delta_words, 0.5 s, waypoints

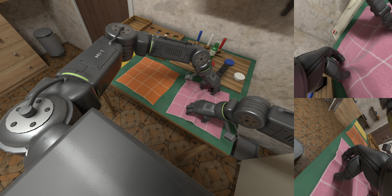R 208 466 203, 6 99 10, -82 -1 57, 51, tips 12 8 105, 17 74 105, 3 70 105, -11 68 103, -23 70 92. L 293 466 346, 13 98 16, -83 2 56, 35, tips 13 -19 104, 17 -68 105, 4 -65 105, -11 -60 103, -23 -62 92. Base. Head 34 57. Camera 1279, 0 84 54, 100 0 0

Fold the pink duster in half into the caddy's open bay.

R down 3 tipaway 0 open 2t500498500i501497500m500502500r500505500l501505500 L left 1 down 3 away 1 tipaway 0 open 23t500516500i500495500m500494500r500487500l500487500 B500500500
